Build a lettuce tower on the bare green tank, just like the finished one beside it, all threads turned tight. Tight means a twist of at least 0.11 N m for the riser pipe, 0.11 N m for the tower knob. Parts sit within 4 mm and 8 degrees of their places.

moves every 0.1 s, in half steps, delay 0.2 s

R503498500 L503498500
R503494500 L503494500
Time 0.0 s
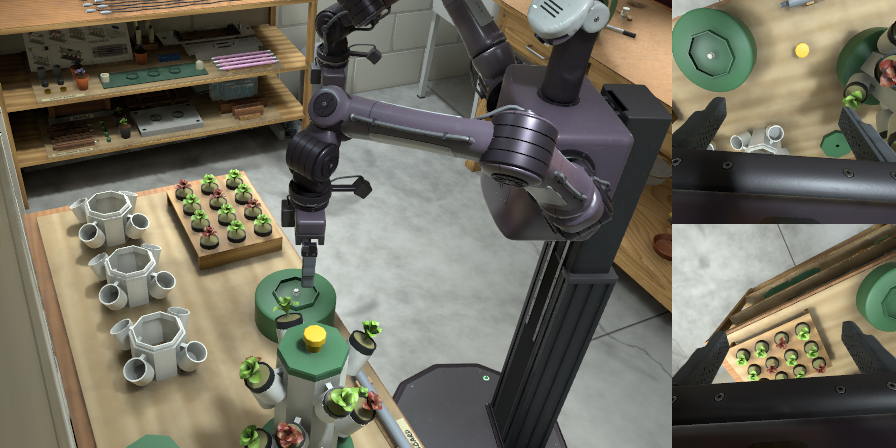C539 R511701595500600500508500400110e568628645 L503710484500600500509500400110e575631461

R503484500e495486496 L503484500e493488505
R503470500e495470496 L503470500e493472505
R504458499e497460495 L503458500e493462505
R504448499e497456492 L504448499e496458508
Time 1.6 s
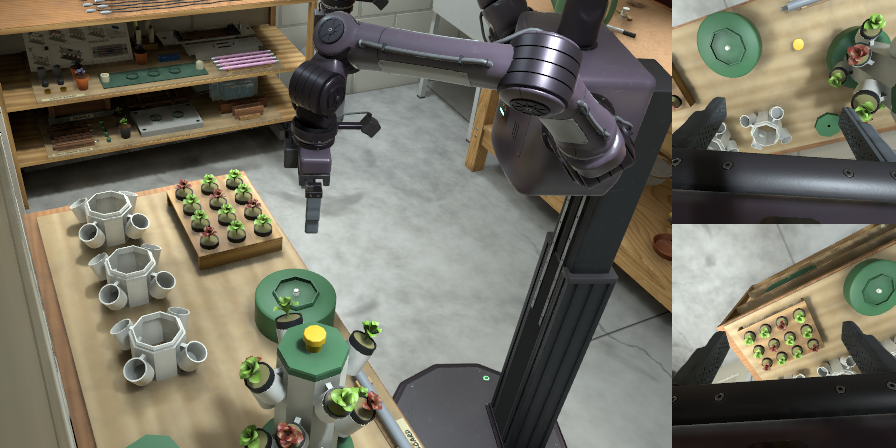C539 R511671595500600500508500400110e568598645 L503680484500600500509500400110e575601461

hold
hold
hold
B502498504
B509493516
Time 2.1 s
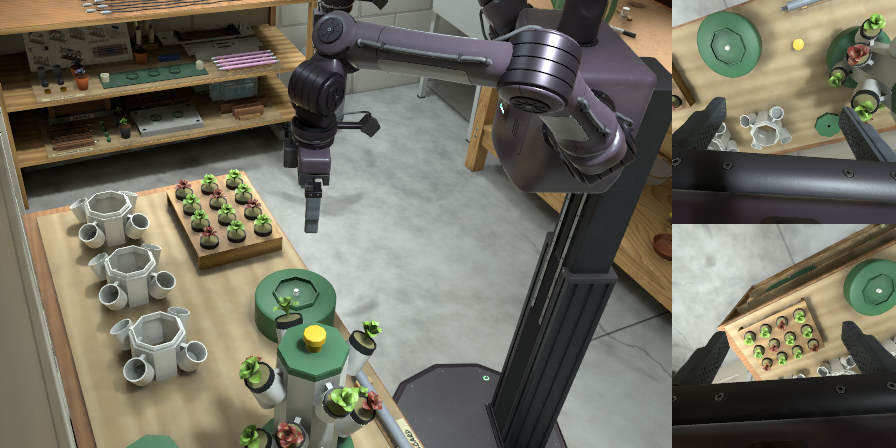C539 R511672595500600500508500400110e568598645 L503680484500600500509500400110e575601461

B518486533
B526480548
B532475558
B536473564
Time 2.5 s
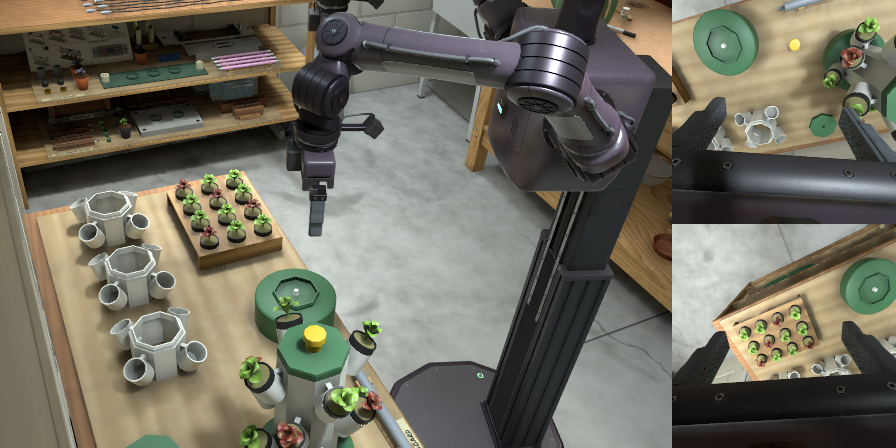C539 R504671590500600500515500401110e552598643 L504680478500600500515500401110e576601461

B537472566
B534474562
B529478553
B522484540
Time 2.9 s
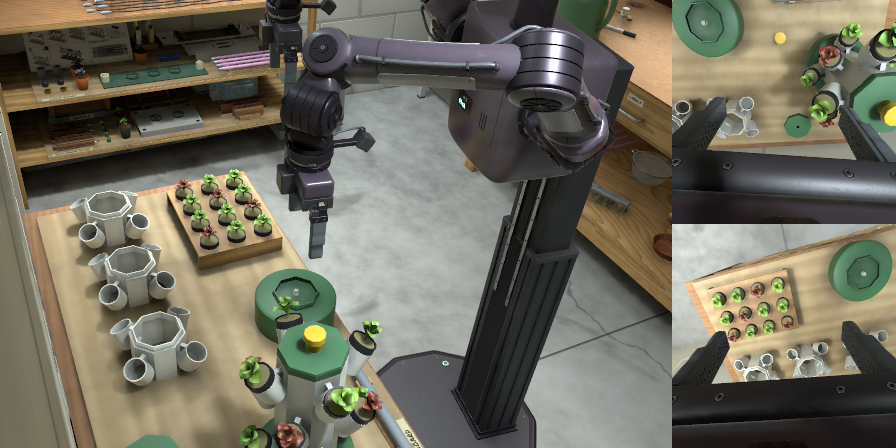C539 R481672574501600500534500406110e519598636 L502680465501600500534500406110e579601462

B513491525
hold
hold
hold
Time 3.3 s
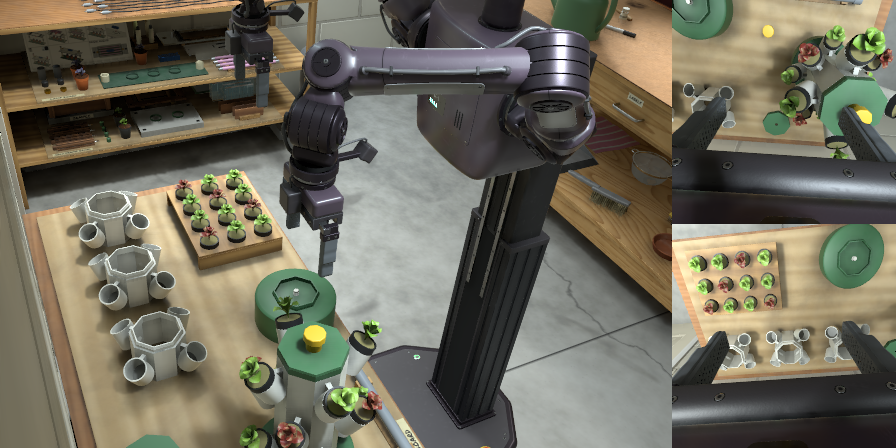C539 R471672563501600500544500410110e506598630 L504680457500600500544500410110e581601462

hold
hold
hold
hold
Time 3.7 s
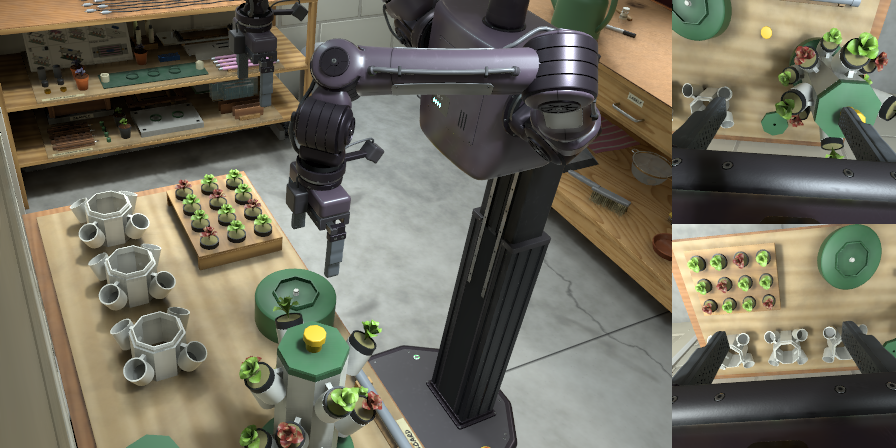C539 R473671564500600500544500410110e507598630 L505680457500600500544500410110e580601462

hold
hold
hold
L518498519500524500497
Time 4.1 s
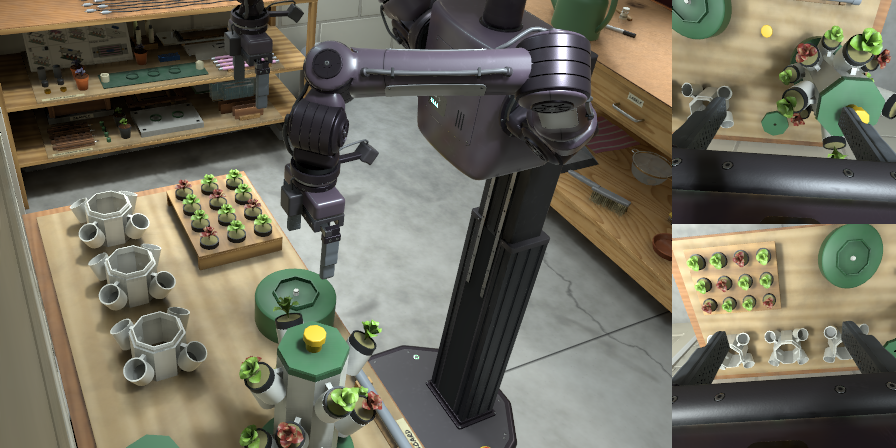C539 R472672563501600500544500410110e507598630 L504680457500600500544500410110e580601462

L530500535500550500494
L537500545500562500500
L542498549500568500491e528484502
L543498551500570500500e529482506
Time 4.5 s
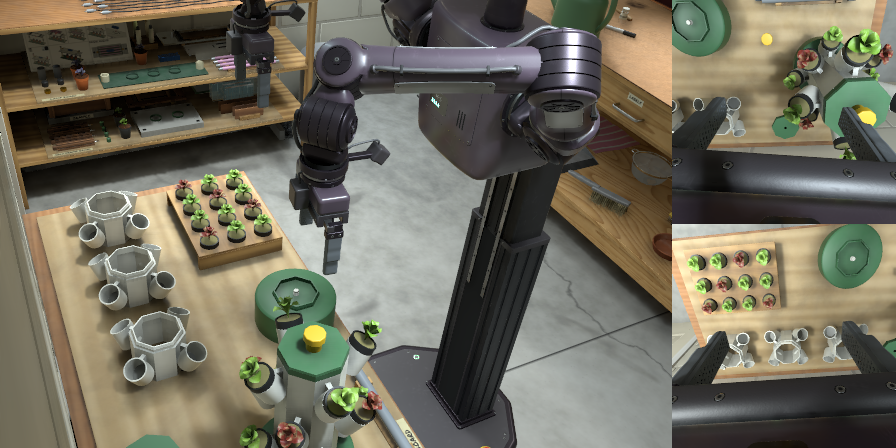C539 R472672563500600500544500410110e507598630 L508680462500600500521500402110e585600461

L543498551500570500496
L543500551500568500500
L542500549500568500497
L541500547502570499500
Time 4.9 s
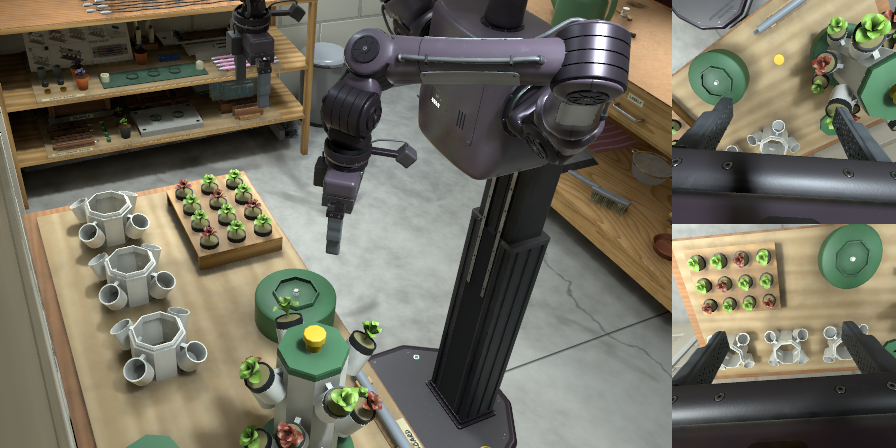C539 R472671564500600500544500410110e507598630 L517680473500600499467499405097e593596461

L539502546502570499496e515502494
L539506541502568499500e510508490
L535512536502568499497e503516483
L531518527502570499500e498516484
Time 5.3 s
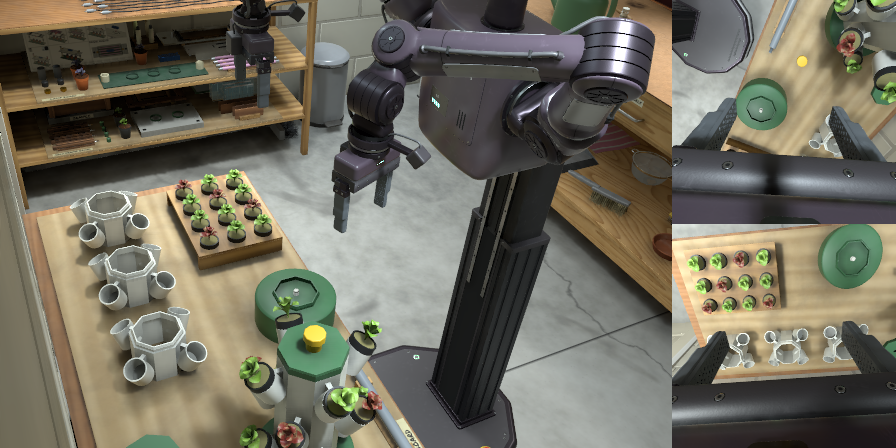C539 R472672564500600500544500410110e507598630 L526681483500600500424500435090e598597460

L528526519500570497496e499508491
L524532513500570497500e497508495
L522538507502568496497e488520484
L518544497502568496500e483524483
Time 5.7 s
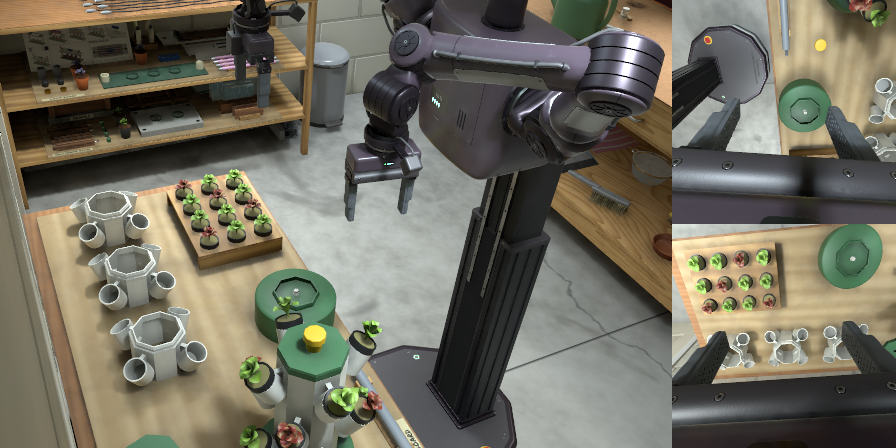C539 R472672563500600500544500410110e507598630 L532686488502600500401502484083e599599457

L515552490502570496496e480516489
L513558484501570494500e477516492
L511560480501570494496e471528484
L509562479502570496500e473534482
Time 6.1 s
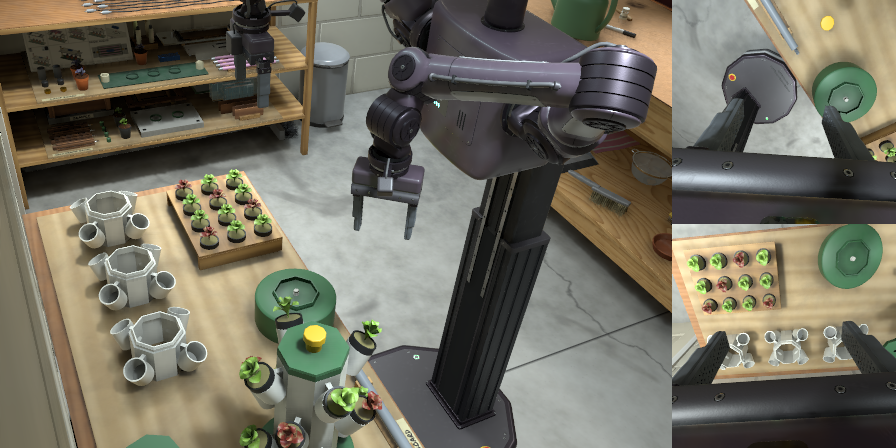C539 R472671563500600500544500410110e506598630 L536697487505600500407505536076e595604454

L508562477504570495497e472540481
L508562477501568494500e471538484
L508562477501568494496e471542484
L508562477501570494500e472540485
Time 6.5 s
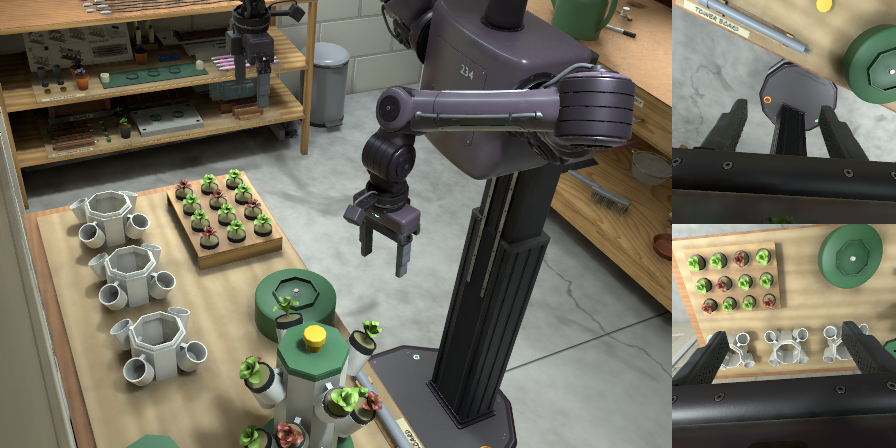C539 R472672563500600500544500410110e507598630 L537711482509600498439507579069e590612450

L508562477502570496497e478540486
L508562477502570496500e479540488
L508562477501570494496e481546487
L507562478501570494500e480544489
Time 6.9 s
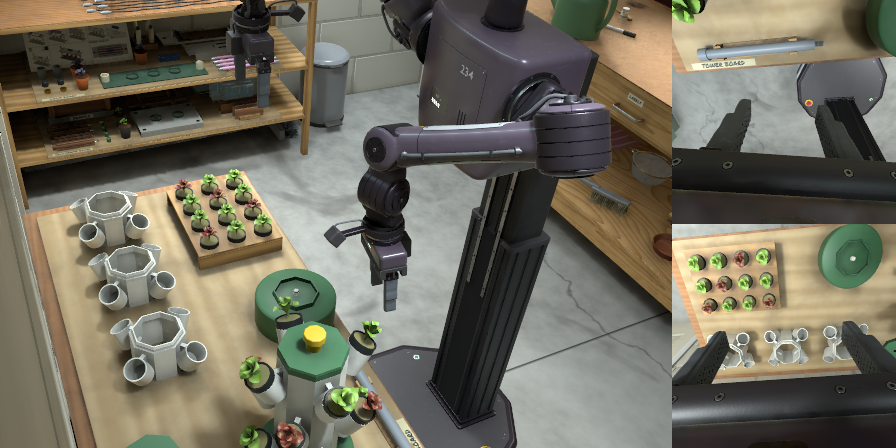C539 R472672563500600500544500410110e507598630 L539725476511599494488508599062e585621446

L506560477502570496496e488546489
L507560478502570496500e494550487
L507562478501570494497e497560485
L507562478501570494500e506568484
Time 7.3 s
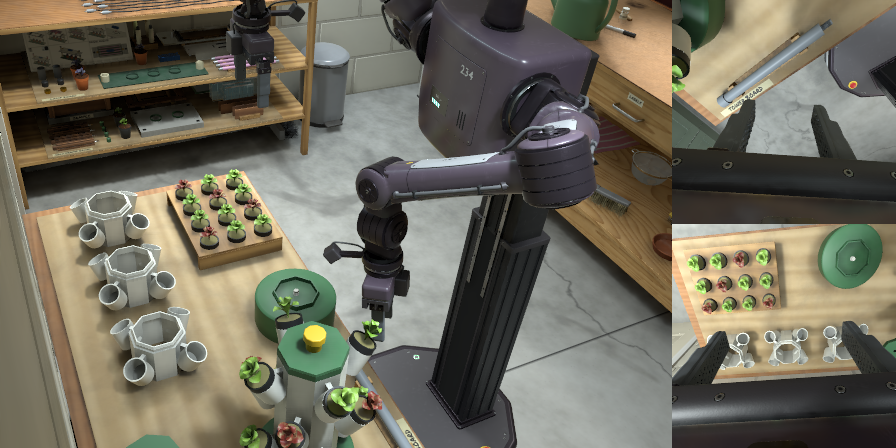C539 R472672563500600500544500410110e507598630 L540739471511599489540506591054e583631444

L507560478502568496497e508564487
L507554478502562496500e510548490
L505546482502552496500e508542494
L504526492500532497500e503526498
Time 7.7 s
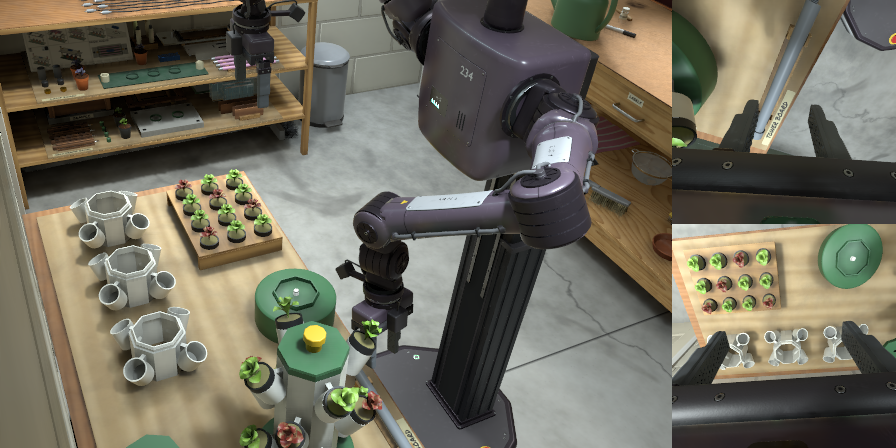C539 R472671563500600500544500410110e506598630 L541753466509599485581502559048e585644441

L502506499e496508501
Le496504501
hold
hold
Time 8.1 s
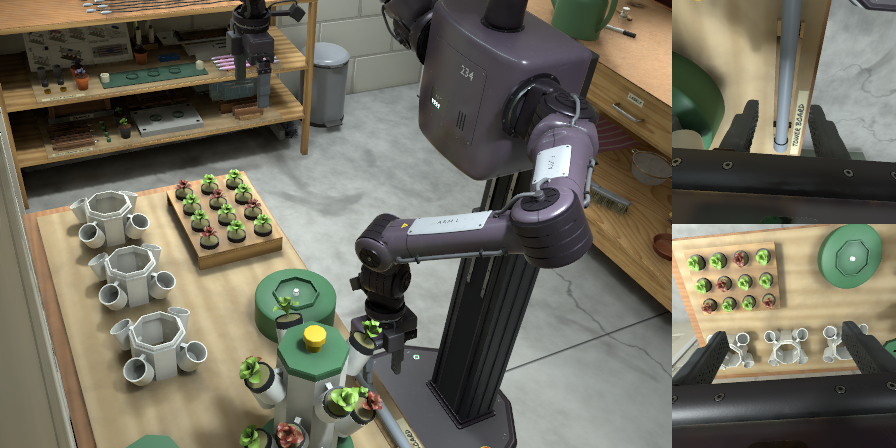C539 R472671563500600500544500410110e507598630 L541758464507598484591500542048e586648440

hold
hold
L502496503
hold
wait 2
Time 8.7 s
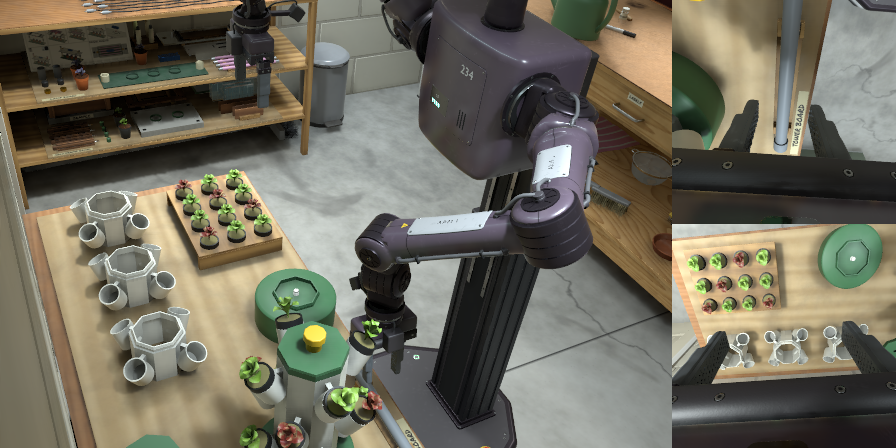C539 R472672563500600500544500410110e507598630 L541758464507599484591500542048e586648440

hold
R501498504
R497494507498500501500
R495490511497500502500
R493486515495498503500
R491482519495498503500e512494514
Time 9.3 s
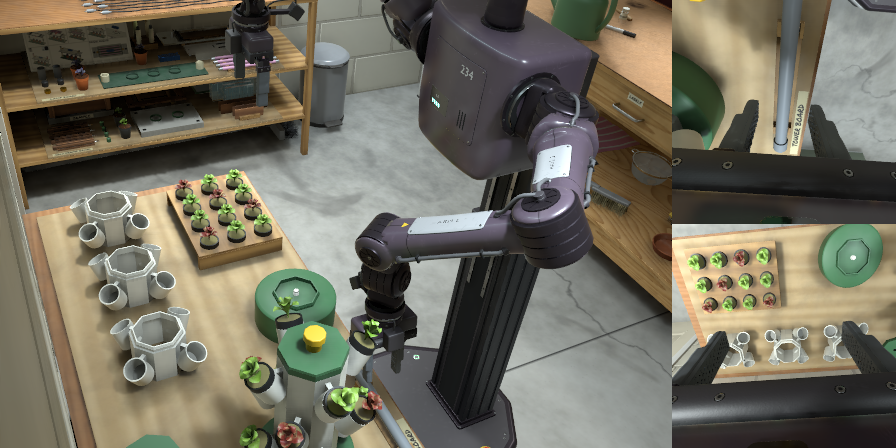C539 R471671564500600499544499410110e507598632 L541758464507599484591500542048e586648440

R488478521493498505500e517492517
R487476524492496506500e517496525 L503498500
R487472526490496507500e518498529
R486470529490496507500e520498532
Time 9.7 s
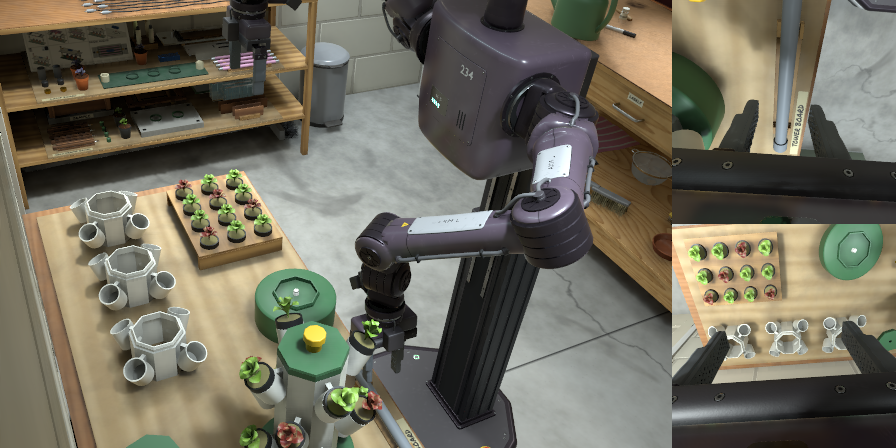C539 R468666568496600494546496411110e511597637 L541758464507599484591500542048e586648440

R487468534489496508500e523500535
R487468534487494509500e524502542
R488466535486492508500e526506543
R491464536484492509500e527510545
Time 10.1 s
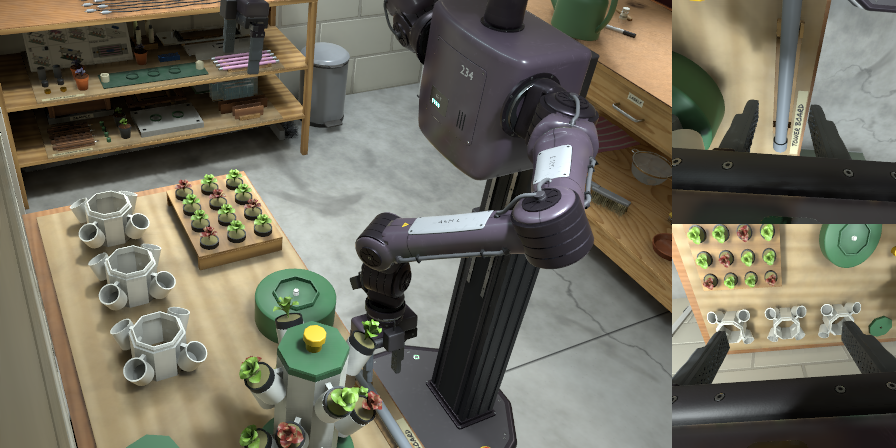C539 R465659575491598485550491414110e516597647 L541758464507599484591500542048e586648440

R491464536484490512500e529516548
R493466535482488513500e529520548
R496468532479486512500e530526550
R499468530479486512500e529530548
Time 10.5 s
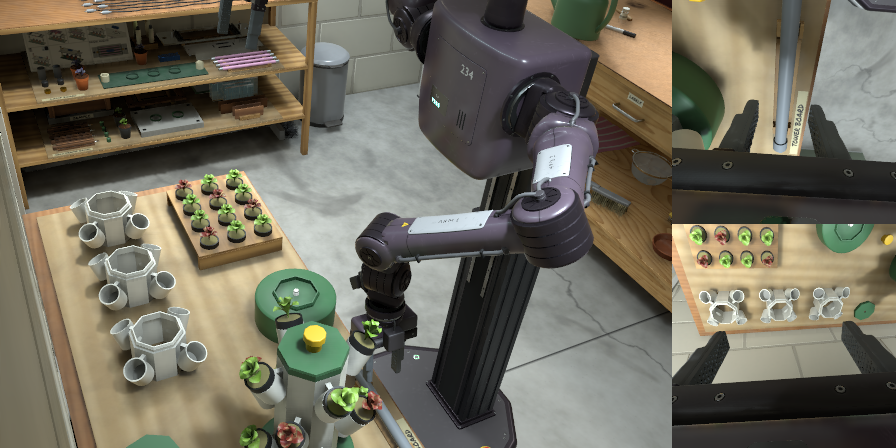C539 R462652583485594471557484420110e523601658 L541758464507599484591500542048e586648440

R501468526479484515500e525536546
R504470519477480516500e522542545
R506472513475478517500e518548543
R506478508475478517500e512556541
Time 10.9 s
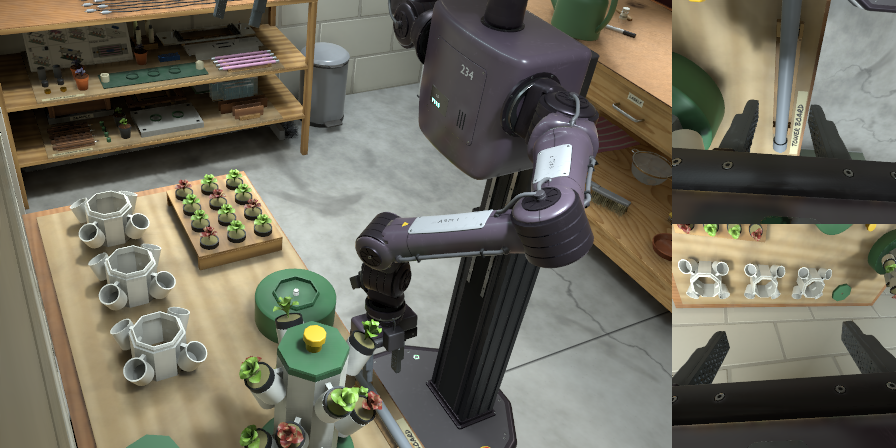C539 R462645588480586453570478431110e530610670 L541758464507599484591500542048e586648440

R502492503475480517500e504566537
R494514495473486514500e490582531
R488536479474490508500e474594523
R492548457473492500500e465594510
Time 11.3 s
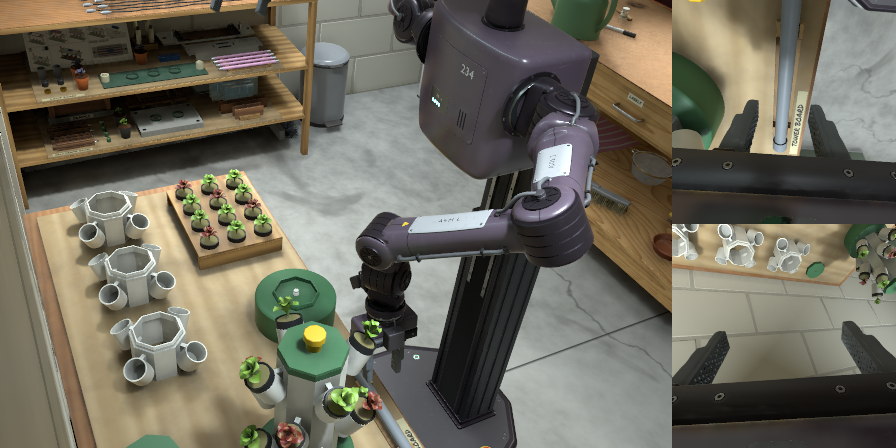C539 R462644589478572434581476447110e531626679 L541758464507599484591500542048e586648440

R507548434470488492500e458594496
R530534410466480487500e450590484
R550518394467472484500e446582472
R561508391470468485500e441570461
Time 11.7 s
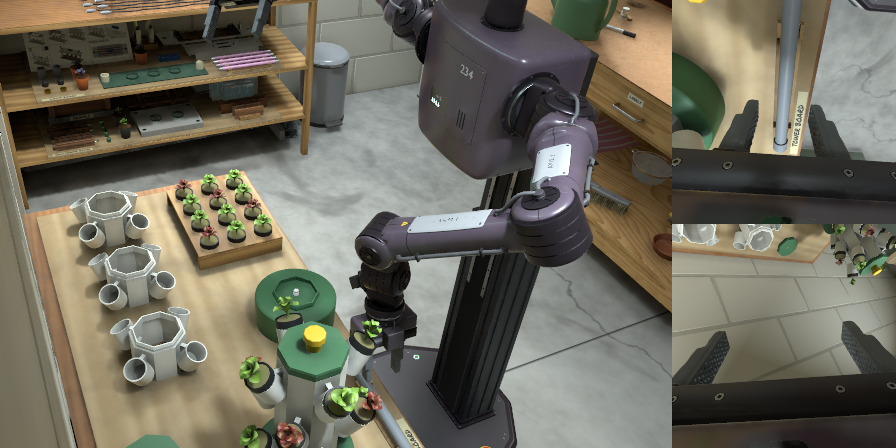C539 R462653574489555417585461464110e521647678 L541758464507598484591500542048e586648440

R564498396476464490500e434556448
R561498403482462495500e433542440
R562494407487464502500e434528434
R569496410492464506500e435514428
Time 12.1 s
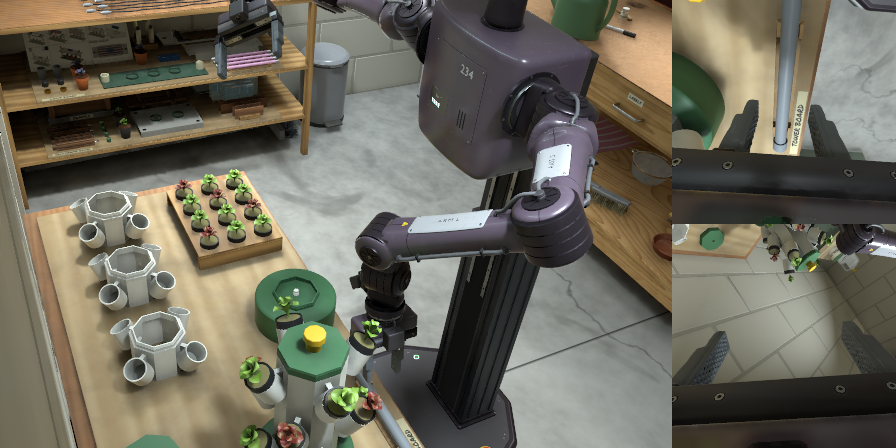C539 R475654551517539409586450495110e508659668 L541758464507598484591500542048e586648440

R575498413496462508500e437498424
R583500417500462510500e440482422
R587504422503462515500e448472419
R587510429507462517500e456458416
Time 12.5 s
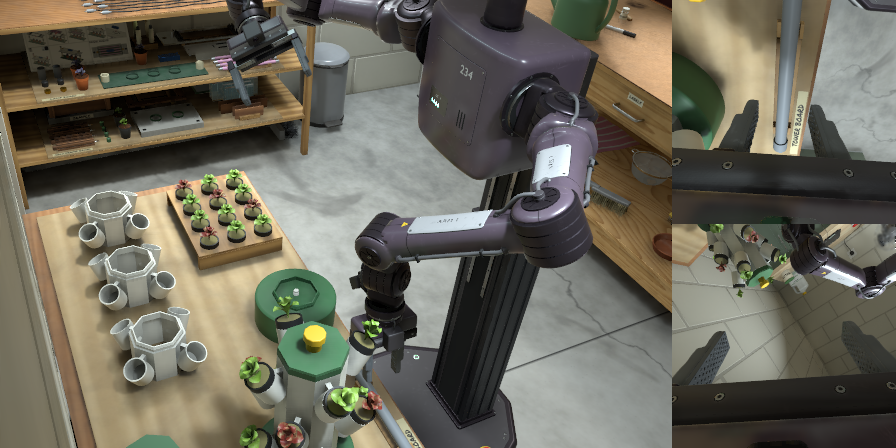C539 R491654531541537417586455522110e495660652 L541758464507598484591500542048e586648440

R587518439510464518500e461452417
R582526450512466521500e469444421
R576534459513468522500e478436427
R566538468516472526500e490428426
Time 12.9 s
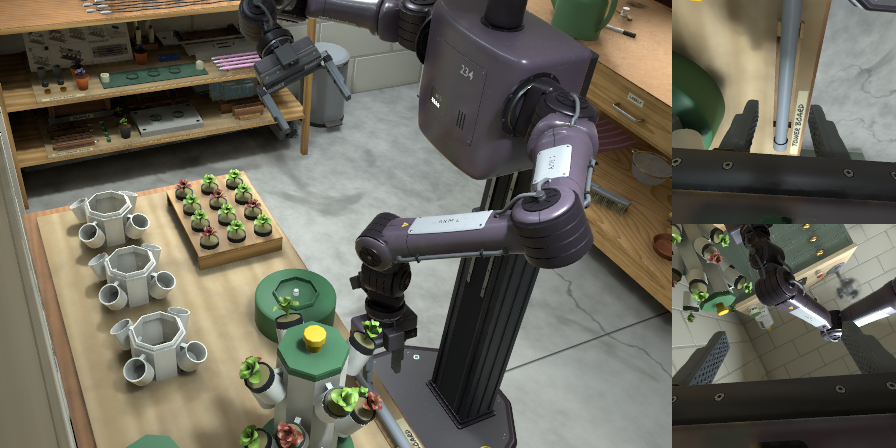C539 R509658517556550434583465544110e486649635 L541758464507599484591500542048e586648440

R554542476517474527500e496426432
R543546484518476529500e502428437
R530548494520480528500e512428440
R516550501521482529500e519428443
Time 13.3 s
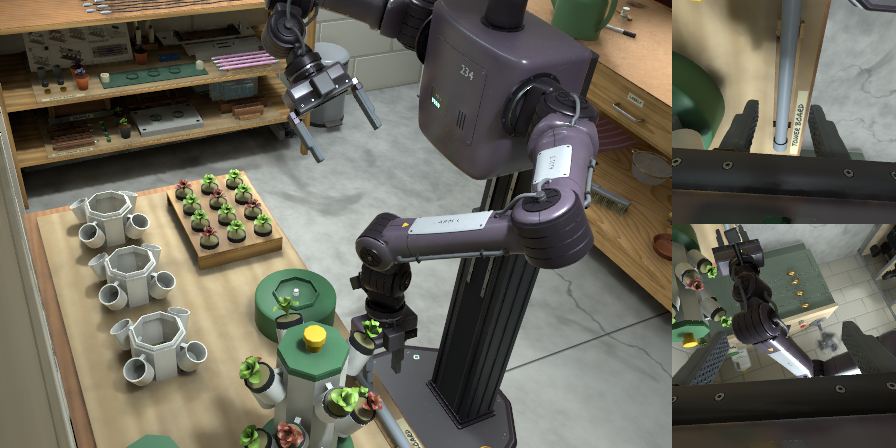C539 R521668511556568454578475557110e485633620 L541758464507599484591500542048e586648440

R502548506519486531500e525430448
R492542510518488529500e529432455
R483538514518490529500e533436457
R475532517518492529500e536442460
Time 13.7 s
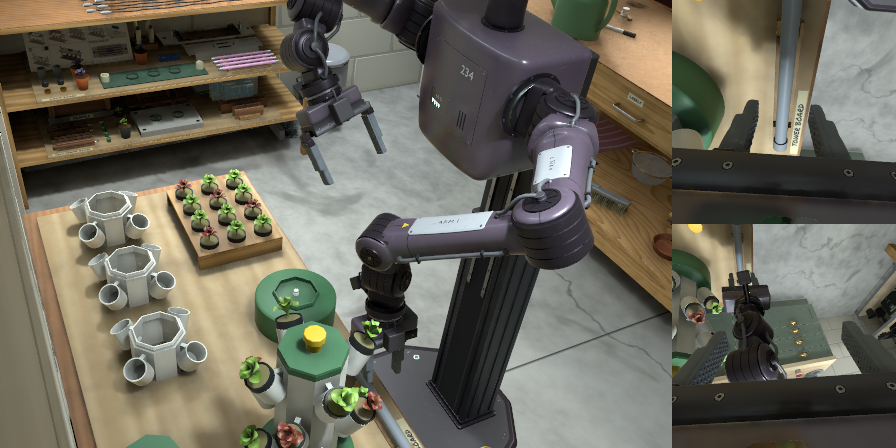C539 R522679511543585471576482563110e491617609 L541758464507599484591500542048e586648440

R468526520517494527500e538448464
R463520521516496526500e539452468
R462516522514498524500e538456471
R462510522513498522500e536462475
